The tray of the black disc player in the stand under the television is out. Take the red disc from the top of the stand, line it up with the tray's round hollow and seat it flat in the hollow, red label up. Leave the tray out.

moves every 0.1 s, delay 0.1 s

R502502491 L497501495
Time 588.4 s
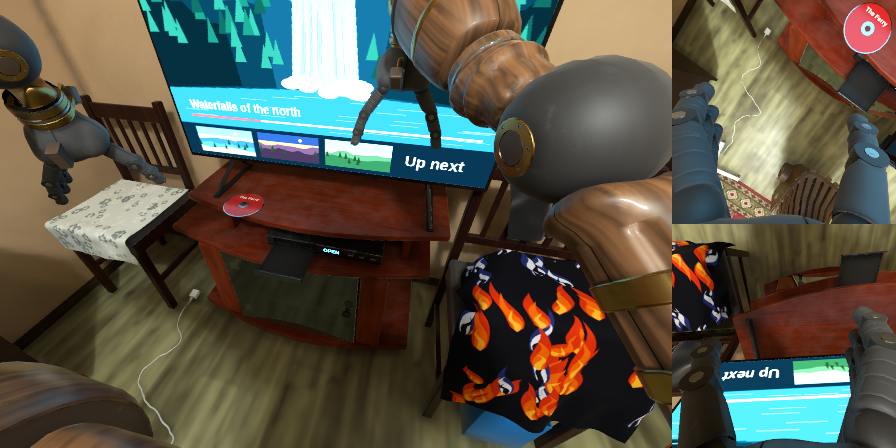C539 R526551379500600500403500525126t500425645i523574647m500574647r477574647e540518296 L397564358484592537595504530126t500576645i523426647m500426647r477426647e358534267

L497501496
L497502496500498497500
L497504498500495493500
L497507502499491488500
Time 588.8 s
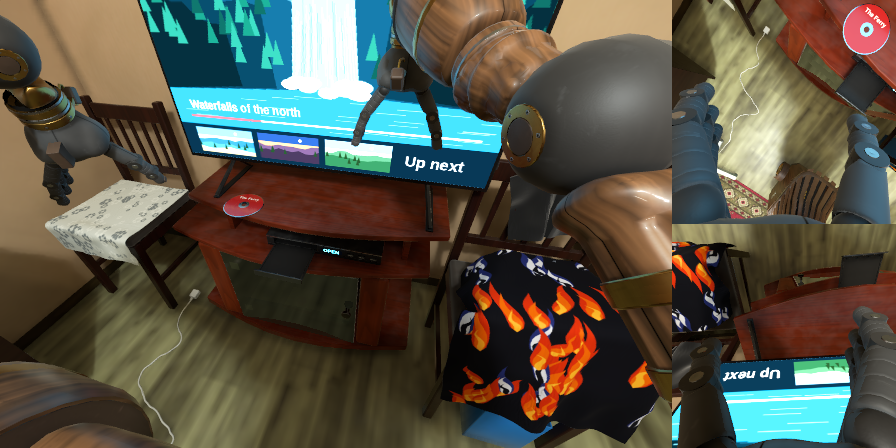C539 R526550379500600500403500525126t500425645i523574647m500574647r477574647e540515295 L397564359487592536594500533126t500576645i523426647m500426647r477426647e357536268

L498510504499488484500
L499511505498486481500
L499513506496484478500
L501515507495482475500
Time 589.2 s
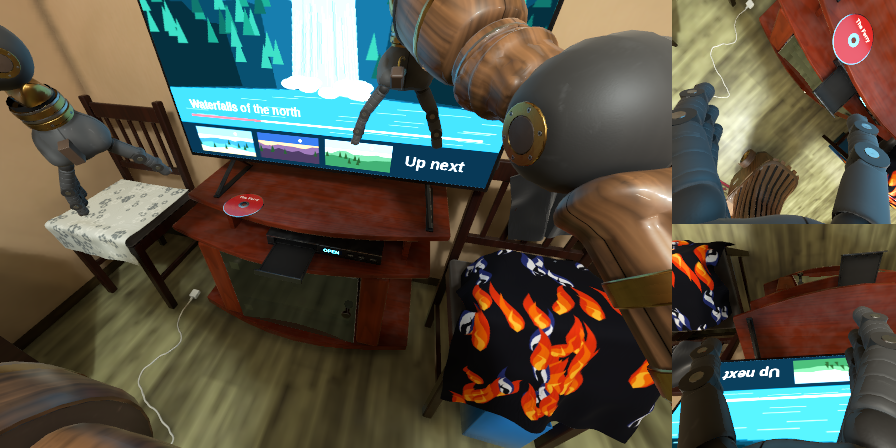C539 R526550379500600500403500525126t500425645i523574647m500574647r477574647e540514295 L398568363504594532584479550126t500576645i523426647m500426647r477426647e357542270

L503516508494481473500e501529513
L507521505490483472500e501507504
L506518507491482473500e501507503
R501499493 L505514508491482474500e505540515
